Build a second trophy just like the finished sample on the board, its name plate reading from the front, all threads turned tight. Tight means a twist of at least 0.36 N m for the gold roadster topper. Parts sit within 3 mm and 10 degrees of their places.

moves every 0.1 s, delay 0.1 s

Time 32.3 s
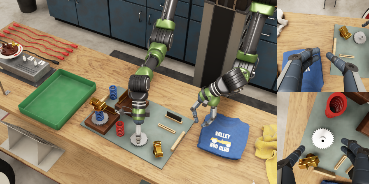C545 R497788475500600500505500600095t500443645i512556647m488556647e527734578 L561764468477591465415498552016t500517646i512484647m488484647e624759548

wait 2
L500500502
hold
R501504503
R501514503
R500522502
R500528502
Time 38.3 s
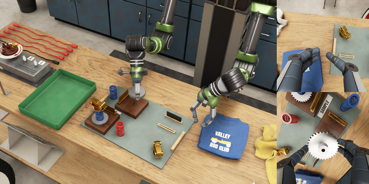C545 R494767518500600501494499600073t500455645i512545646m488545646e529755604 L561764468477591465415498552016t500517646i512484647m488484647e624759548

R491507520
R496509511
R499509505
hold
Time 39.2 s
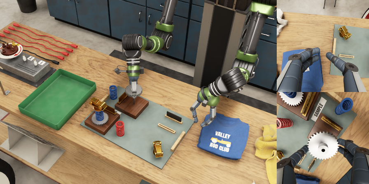C545 R491771524500600501494499600073t500455645i512545646m488545646e529758610 L561764468477591465415498552016t500517646i512484647m488484647e624759548

R501523502
R501538502
R501545501
R501547502
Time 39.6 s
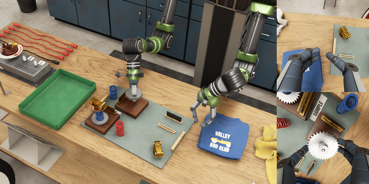C545 R491779524500600501494499600073t500455645i512545646m488545646e530759612 L561764468477591465415498552016t500517646i512484647m488484647e624759548

R501543502
R501534502
R501523501
R501513501
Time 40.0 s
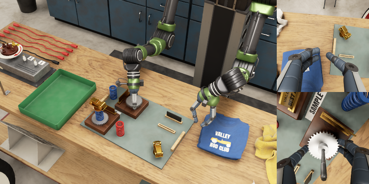C545 R491792524500600501494499600073t500455645i512545646m488545646e533761616 L561764468477591465415498552016t500517646i512484647m488484647e624759548

hold
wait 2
R500501502t500520497i500482498m500483498
Rt500507500i500494500m500494500
Rt500499500i500501500m500501500
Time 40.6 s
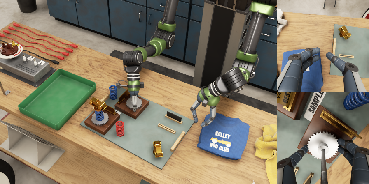C545 R491794524500600501494499600074t500454645i512546646m488545646e533762617 L561764468477591465415498552016t500517646i512484647m488484647e624759548

Rt500498500i500502500m500502500
Rt500497500i500504500m500504500
R501501501t500497500i500504500m500504500
Rt500491500i500509500m500510500
Rt500490500i500507500m500510500
Rt500491500i500504500m500510500
Rt500498500
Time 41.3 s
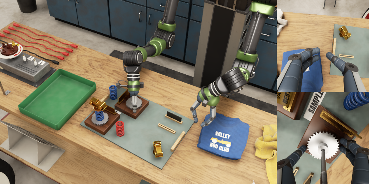C545 R491794524500600501494499600092t500445645i512554647m488554647e533762617 L561764468477591465415498552016t500517646i512484647m488484647e624759548

Rt500501500m500500499
Rt500505501i500498500m500497500
R501498502t500509501i500494501m500493501
R501490502t500512501i500492501m500491501
R500480502499500500500t500499500i500502500m500499500
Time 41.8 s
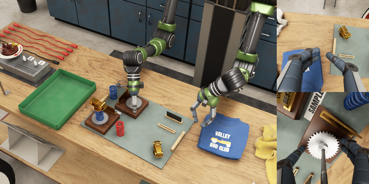C545 R491794524500600501494499600089t500447646i512552647m488555647e533762617 L561764468477591465415498552016t500517646i512484647m488484647e624759548

R499470502496497503500
R499464504492494506500
R497465506488491509500
R495468508485488511500
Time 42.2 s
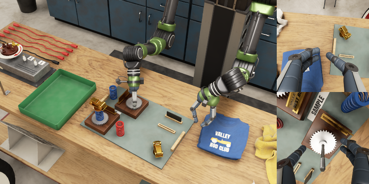C545 R490787525497600498492502600092t500445646i512554647m488554647e533761617 L561764468477591465415498552016t500517646i512484647m488484647e624759548

R491471511485485513500
R487473514486483514500
R481475518489481513500
R475478522492479512500
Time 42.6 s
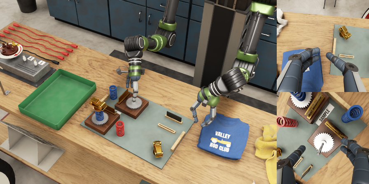C545 R488777527486597481477515596093t500444646i512555647m488555647e535764622 L561764468477591465415498552016t500517646i512484647m488484647e624759548

R469481525496478511500
R465487528500477511500
R464493529503476511500
R463500529505477511500
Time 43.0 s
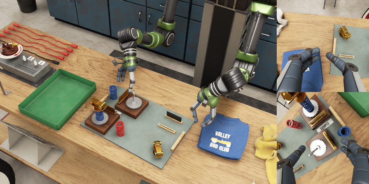C545 R479771533480594471454517587093t500444646i512555647m488555647e532764625 L561764468477591465415498552016t500517646i512484647m488484647e624759548

R466509528505478512500
R470516525504481512500
R478521519502486510500
R486522513501490508500
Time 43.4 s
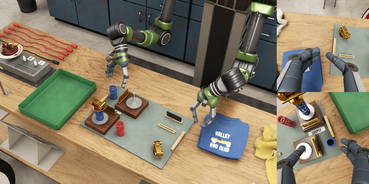C545 R468772542475592470433506574093t500444646i512555647m488555647e527763626 L561764468477591465415498552016t500517646i512484647m488484647e624759548

R493517508
hold
R500505502
hold
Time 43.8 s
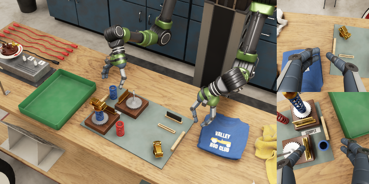C545 R464777545472591469426500568093t500444646i512555647m488555647e528764628 L561764468477591465415498552016t500517646i512484647m488484647e624759548

hold
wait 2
R500506501t500508500i500492500m500491500
R500513501t500511500i500488500m500488500
R500521501t500511500m500488500
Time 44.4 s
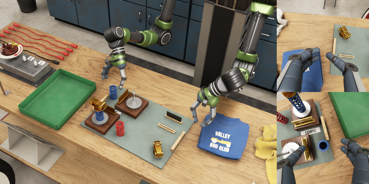C545 R464778545471591469426500568091t500445646i512554647m488554647e528764628 L561764468477591465415498552016t500517646i512484647m488484647e624759548

R500526501t500511500i500488500m500488500
R500526501t500501500i500499500m500499500
R501524502t500507500i500494500m500494500
R501520502t500503500i500497500m500497500
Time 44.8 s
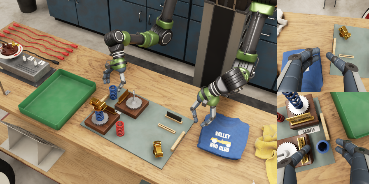C545 R464785545471591469426500568066t500458646i512541647m488540647e530764629 L561764468477591465415498552016t500517646i512484647m488484647e624759548

R501515502t500505500i500495500m500495500
R501509501t500501500i500499500m500499500
R501505501t500511498i500492499m500492499
Rt500502500i500497500m500498500
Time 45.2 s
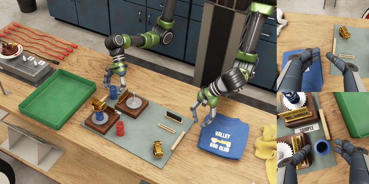C545 R464790545471591469426500568059t500461646i512538647m488537647e531765631 L561764468477591465415498552016t500517646i512484647m488484647e624759548

Rt500508498i500494499m500494499
Rt500497500i500501500m500502500
hold
Rt500503501i500496501m500497501
Rt500504501
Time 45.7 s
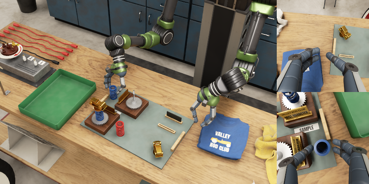C545 R464790545471591469426500568051t500466645i512534646m488534646e531765631 L561764468477591465415498552016t500517646i512484647m488484647e624759548

Ri500495500
Rt500505500i500494500m500495500
Rt500505500i500494500m500495500
Rt500505500m500494500
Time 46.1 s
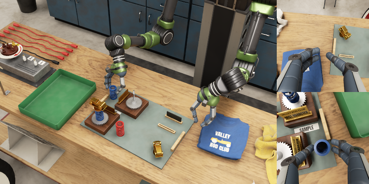C545 R464790545471591469426500568042t500470646i512529647m488530647e531765631 L561764468477591465415498552016t500517646i512484647m488484647e624759548

Rt500505500i500494500m500494500
Rt500505500i500494500m500494500
Rt500501500i500499500m500499500
Rt500505499i500496499m500497499
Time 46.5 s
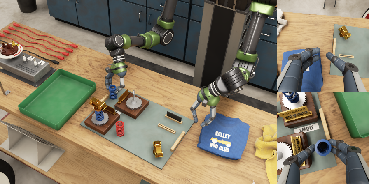C545 R464790545471591469426500568033t500474646i512524647m488524647e531765631 L561764468477591465415498552016t500517646i512484647m488484647e624759548

Rt500509497i500493498m500494498
Rt500512496i500491497m500491497
R501499501i500491497
R501492501t500512497i500490497m500491498
R502482500
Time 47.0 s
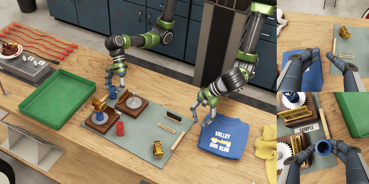C545 R464790545471591469426500568031t500476645i512524647m488523647e531765631 L561764468477591465415498552016t500517646i512484647m488484647e624759548

R507469497500499500500
R513459492500498500500
R521452486500497500500
R528450481500495500500
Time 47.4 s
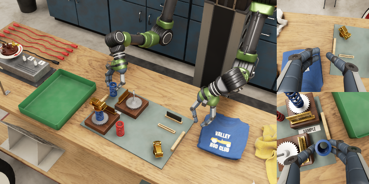C545 R465783544472591469426500567031t500476646i512524647m488524647e530764629 L561764468477591465415498552016t500517646i512484647m488484647e624759548

R533449478500495500500
R537450476500494500500
R539452475500494500500
R540455474500494500500
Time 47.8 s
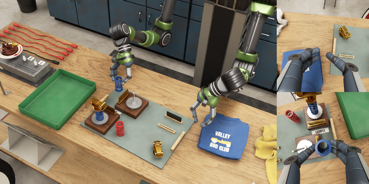C545 R474767537473591467423500564031t500476646i512524647m488524647e528762623 L561764468477591465415498552016t500517646i512484647m488484647e624759548

R540462474499495500500
R538471476499495500500
R530486482
R521499488
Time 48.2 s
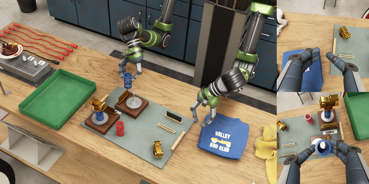C545 R486755529475590466419500559031t500476646i512524647m488524647e527759615 L561764468477591465415498552016t500517646i512484647m488484647e624759548

R511505494500499499500
hold
hold
R501501501
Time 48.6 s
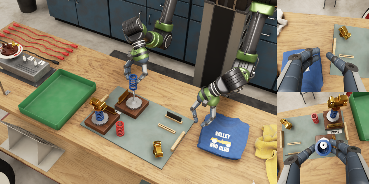C545 R491755525476591465418500557031t500476646i512524647m488524647e528759613 L561764468477591465415498552016t500517646i512484647m488484647e624759548

hold
hold
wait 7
R500509501500500501500
R501519500
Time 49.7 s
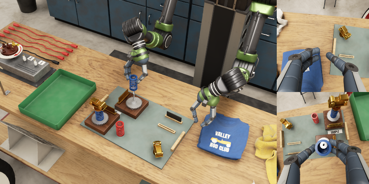C545 R491755525476591465418500557031t500476646i512524647m488524647e528759613 L561764468477591465415498552016t500517646i512484647m488484647e624759548

R501533500
R501541500
R501546501
R501545501
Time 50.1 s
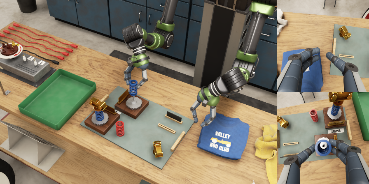C545 R491764525475591466418500557031t500476646i512524647m488524647e531761617 L561764468477591465415498552016t500517646i512484647m488484647e624759548

R501538502
R501531502
R501524502
R501519501
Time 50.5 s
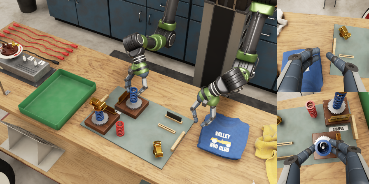C545 R491776525475591465418500557031t500476646i512524647m488524647e534763622 L561764468477591465415498552016t500517646i512484647m488484647e624759548

R501513502
hold
hold
hold
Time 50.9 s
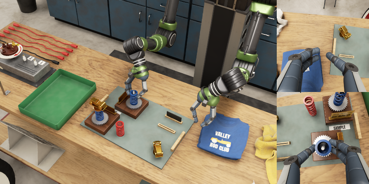C545 R491780525475591465418500557031t500476646i512524647m488524647e535764624 L561764468477591465415498552016t500517646i512484647m488484647e624759548

Rt500508497i500492498m500493498 L491504499502498501500t500504500i500496500m500496500
Rt500503499i500497499m500498499 L480509496504494502500t500512500i500488500m500488500
Rt500499500i500501500m500501500 L467514492506489504500t500513500i500488500m500488500
R500499501t500498500i500502500m500502500 L459517490507484507500
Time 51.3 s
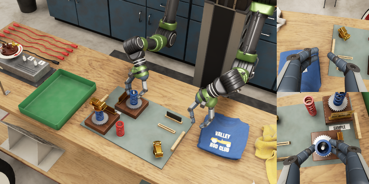C545 R491780525475590465418500557032t500475645i512524647m488524647e535764624 L558765468477591467413496549028t500523646i512478647m488478647e623758547

R500490501t500497500i500503500m500503500 L454519489507481509500
R500480502500501500500t500496500i500504500m500505500 L452520490507479510500i500498500
R496472509500505499500t500489500i500511500m500512500 L452519490508478508500
R492471517499510497500t500482500i500518500m500518500 L453518490509478505500
